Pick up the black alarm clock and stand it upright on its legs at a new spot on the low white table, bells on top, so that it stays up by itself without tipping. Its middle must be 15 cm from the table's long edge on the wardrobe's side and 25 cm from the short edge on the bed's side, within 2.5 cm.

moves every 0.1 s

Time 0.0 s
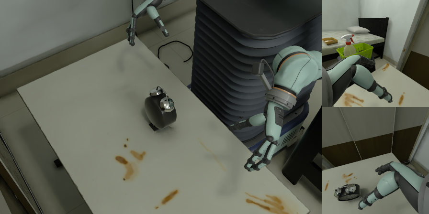C552 R492671444522566428404527496081t513490603i518589604m503590605e528669540 L544669355428567482475498597081t513510603i518411604m503411605e625667426

R501499501 L500498501
L496498507499503499500e505499493
R500498500 L489498516498507498500e510497487
L481497527496512496500e507497489
L474497537495517494500e500500491
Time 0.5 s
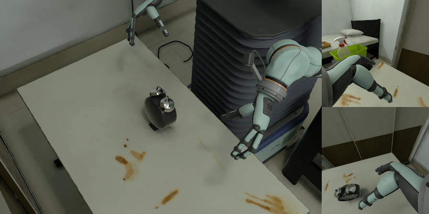C552 R492671444522566428404527496081t513490603i518589604m503590605e528669540 L537668364429570489488503599081t513510603i518411604m503411605e628666423

R501499501 L469498544494521493500e494503493
L466499547493524492500e489505492
L465500547492526492500e486505485
L467503545492527491500e484505478
L470506540492527491500e482504472
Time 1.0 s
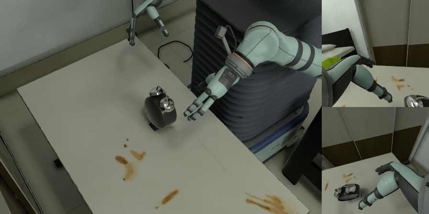C552 R492671444522566428404527496081t513490603i518589604m503590605e528669540 L518670389441581508535516592081t513510603i518411604m503411605e621668416

L473508536492527491500e481502468
L477510529493527491500
L483511521494525492500
L488510514495520493500
L493508508496515495500
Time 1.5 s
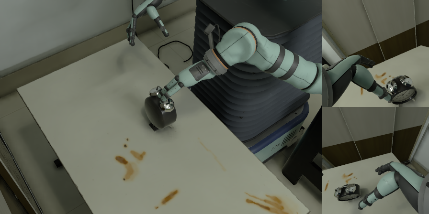C552 R492671444522566428404527496081t513490603i518589604m503590605e528669540 L509676401461590519573518567081t513510603i518411604m503411605e613668400

L497505503497509497500
L499501501499504499500
hold
hold
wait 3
L501498502
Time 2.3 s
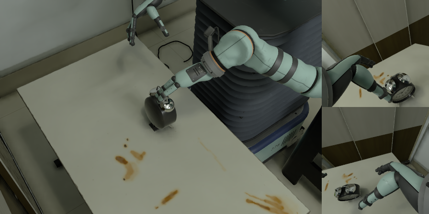C552 R492671444522566428404527496081t513490603i518589604m503590605e528669540 L508678402463591520577517562081t513510603i518411604m503411605e612667396

L501497502
hold
hold
L500500500m500501500
L498506501t500497501i500502501
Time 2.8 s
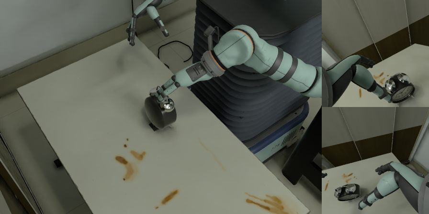C552 R492671444522566428404527496081t513490603i518589604m503590605e528669540 L508678402463591520577517562081t513510603i518411604m503411605e612667396

L495512503500501500500t500491503i500506502m500503501
L493519505t500496501i500504501m500505500
L492525507t500493501i500505501e497501503
L492529510t500500499i500499500m500500499e496501504
L491530510t500497500i500499499m500504500
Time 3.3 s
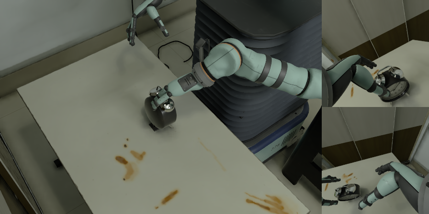C552 R492671444522566428404527496081t513490603i518589604m503590605e528669540 L503692406464591520577517561073t513503605i518418607m503415605e610668398

L492526509i500498499m500505500
L494521507t500496500i500502499
L496515505i500504499m500505500
L498509503i500502499m500501500
L499504502t500493500i500497499m500503500
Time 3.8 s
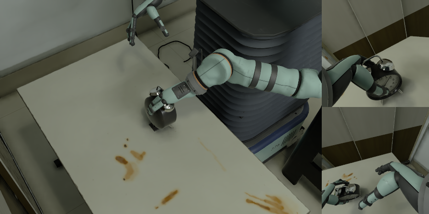C552 R492671444522566428404527496081t513490603i518589604m503590605e528669540 L501702409464591520577517561063t513499605i517424606m504421605e608669402

L500500501t500499500i500494499
Li500500499
Lt500499500i500501499m500504500
Lt500497500i500502499m500505500
Li500503500m500505500
Lt500497500i500505500m500505500
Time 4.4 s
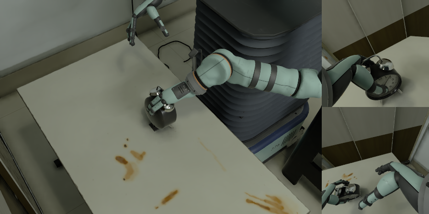C552 R492671444522566428404527496081t513490603i518589604m503590605e528669540 L501702409464591520577517561057t513494605i517422605m504427605e608669402

Lt500497500i500505500m500505500
Lt500497500i500504500m500505500
Lt500497500i500505500m500499500
Lt500501500i500505500
Li500505500
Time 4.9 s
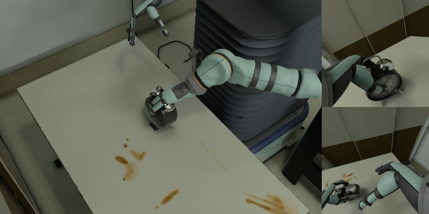C552 R492671444522566428404527496081t513490603i518589604m503590605e528669540 L501702409464591520577517561050t513493605i517430605m504429605e608669402

Li500505500
Lt500491500i500505500m500504500
Lt501480498i500511499m500507499
Lt502471494i500517497m500510498
hold
Lt502472494i499520496m500511498
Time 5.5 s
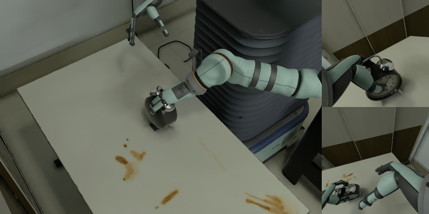C552 R492671444522566428404527496081t513490603i518589604m503590605e528669540 L501702409464591520577517561046t513490605i518432605m504431605e608669402

hold
hold
L501492499i500520496
L501486497
L500482491
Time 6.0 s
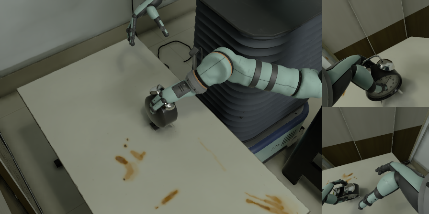C552 R492671444522566428404528496081t513490603i518589604m503590605e528669540 L501699408464591520577517561045t513490605i517433605m503432605e608669401

L500480483500499500500e497496485
L499482473500497500500e497495482
L499486465500495501500e498495482
L499490459500492501500e498495484
L499493455500490500500
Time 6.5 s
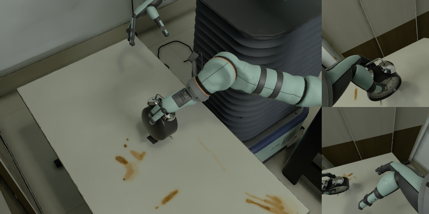C552 R492671444522566428404528496081t513490603i518589604m503590605e528669540 L500692392462591518572517567045t513490605i518433605m503432605e607666393

L499495454500489500500
L499496454499488500500
L499497454499487500500
L499499454500488500500e491496489
L499501456500490500500e492494486
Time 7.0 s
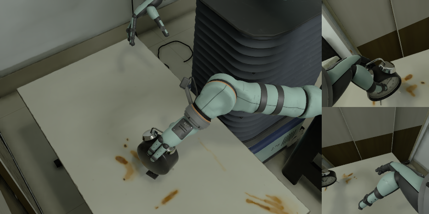C552 R492671444522566428404527496081t513490603i518589604m503590605e528669540 L499691365459591509556517581045t513490605i518433605m503432605e604664387

L499502459499492500500
L500504466499495500500
L500506474499497500500
L500507483
L500508491
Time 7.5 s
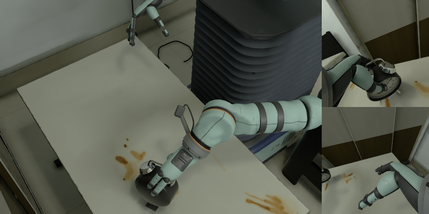C552 R492671444522566428404527496081t513490603i518589604m503590605e528669540 L499696348459591505549517586045t513490605i518433605m503432605e601662381

L501504497
hold
hold
hold
L499502501
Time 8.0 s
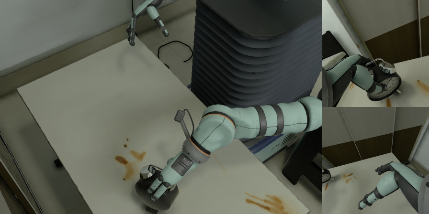C552 R492671444522566428404527496081t513490603i518589604m503590605e528669540 L499698347459591505548517586045t513490605i518433605m503432605e601662381

L499506501
L500506501
L500505501
L500504501
L500505501
